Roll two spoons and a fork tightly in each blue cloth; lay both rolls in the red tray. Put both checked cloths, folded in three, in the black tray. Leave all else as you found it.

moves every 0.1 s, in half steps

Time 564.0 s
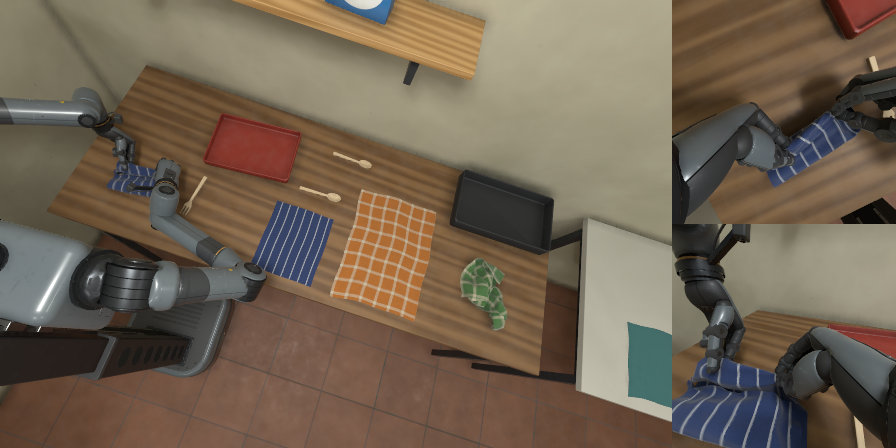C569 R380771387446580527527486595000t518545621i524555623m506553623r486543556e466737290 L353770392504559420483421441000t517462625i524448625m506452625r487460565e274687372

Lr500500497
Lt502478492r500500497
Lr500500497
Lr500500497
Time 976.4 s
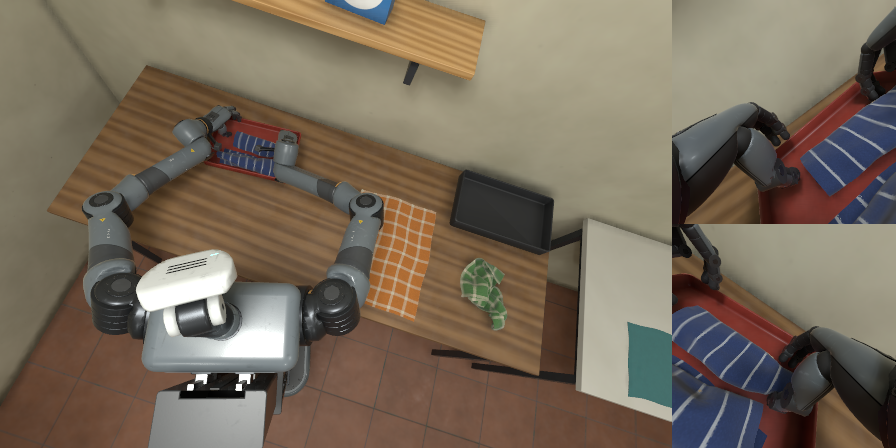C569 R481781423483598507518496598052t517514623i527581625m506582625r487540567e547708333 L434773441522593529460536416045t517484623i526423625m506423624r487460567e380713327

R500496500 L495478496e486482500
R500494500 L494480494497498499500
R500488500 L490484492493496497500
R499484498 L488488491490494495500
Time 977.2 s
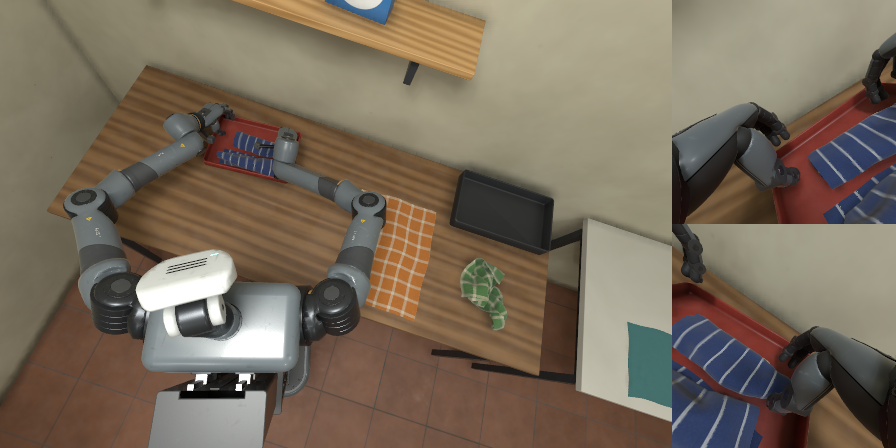C569 R481777423483598507518496598052t517512623i527581625m506581625r487540567e548706333 L430767437524595521467528410045t517484623i526423625m506423624r487460567e374706326

R501482497 L486492490490492495500
R501484497 L491494489491494496500
R501484497502500499500 L491496494492496498500
R497484495504500500500 L495496496494496499500
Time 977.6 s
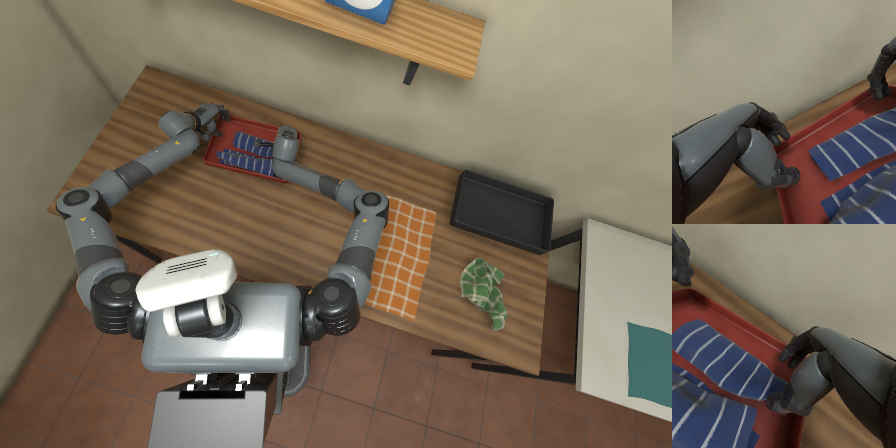C569 R481773422483598507518496598052t517512623i527581625m506581625r487540567e549704333 L427766435525596515473522406045t517484623i526423625m506423624r487460567e372704325

R497484495506500501500
R499486494504500502500
R499484494504500502500 L500498500
R499486494506500501500
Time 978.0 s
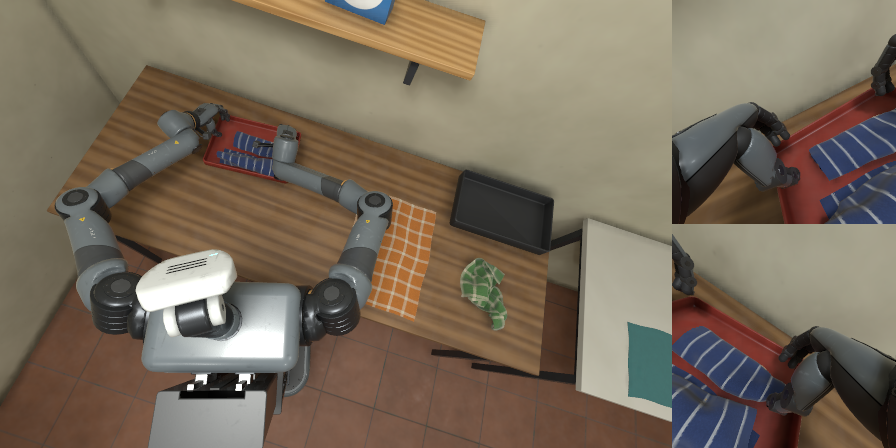C569 R481769421482598511518492598052t517512623i527581625m506581625r487540567e552704332 L427765435526596514474521406045t517484623i526423625m506423624r487460567e372704325

R499488494
R500490496503500501500
R499490498503500501500
R501494497
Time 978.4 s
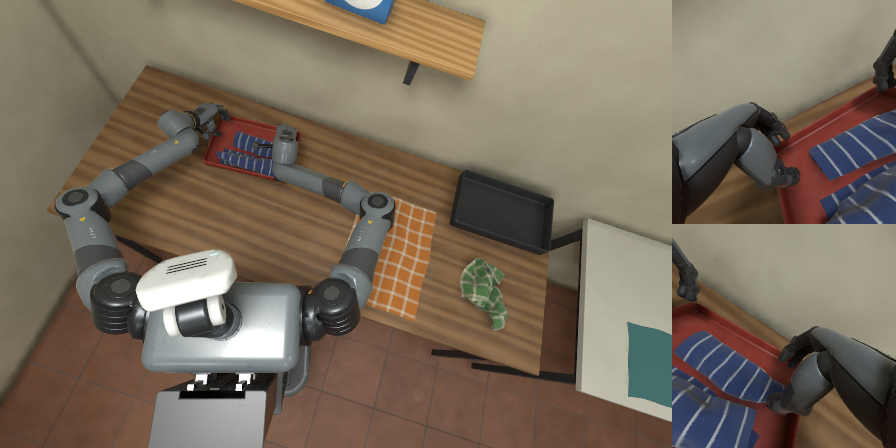C569 R480767420482597514518490598052t517512623i527581625m506581625r487540567e553704332 L427765435526596514474521406045t517484623i526423625m506423624r487460567e372704325

hold
hold
hold
R496498500498500501500t500495500i501505500m500505500 L504500500496500500500t500506500i501494500m500494500
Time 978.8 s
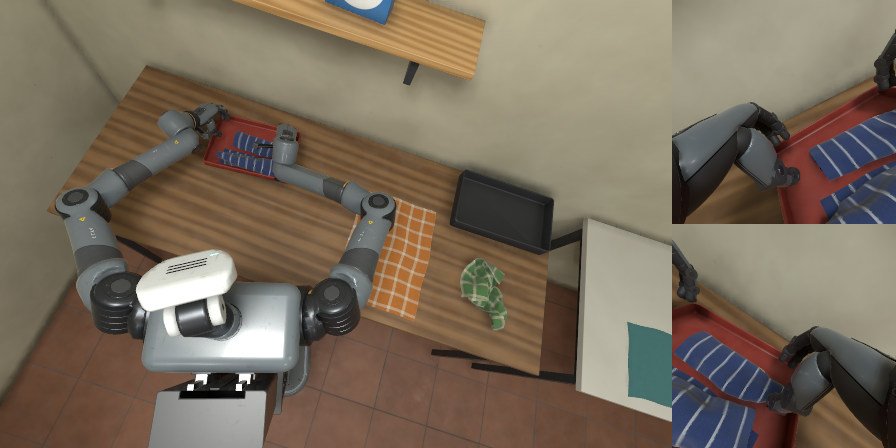C569 R481767420482597514518490598052t517512623i527581625m506581625r487540567e553704332 L427765435526596514474521406045t517484623i526423625m506423624r487460567e372704325

R492498503495500503500t500489500i501511500m500511500 L511500498492500503500t500511500i501488500m500489500
R489496505492502503500t500484500i501515500m500516500 L518498498490500504500t500516500i502484500m500484500
R488496507489504502500t500484500i502517500m500517500e480486513 L521498496486498504500t500517500i501484500m500482500
R485494507488502503500t500486499i501513499m500514500 L522498498483498503500t501516499i501487500m500483500
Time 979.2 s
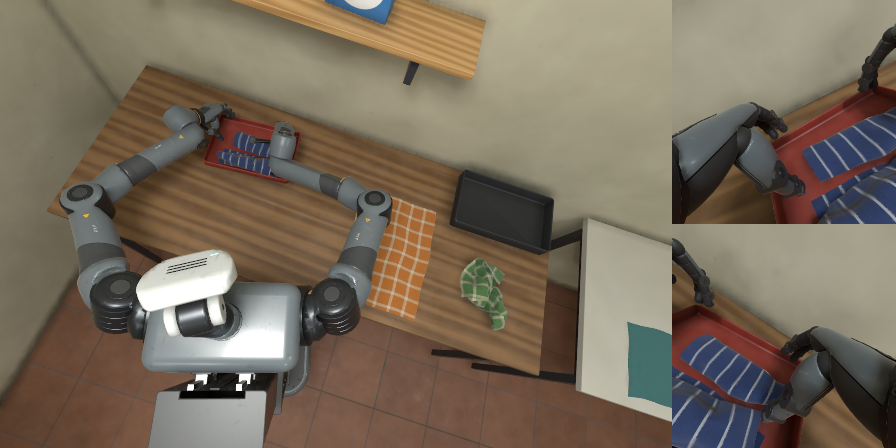C569 R478766421480598509520495598084t517497624i528597625m506597625r487540567e551702333 L430765434524597507475513404077t516500624i528406625m506406624r487460567e374702328

R485496507487502501500 L522498498482498504500t500512499
R487496506487502501500 L524498497483500506500m500494500
R487496506488504503500 L524498497484500505500i500496499
R487496506489504502500 L521500496483498503500
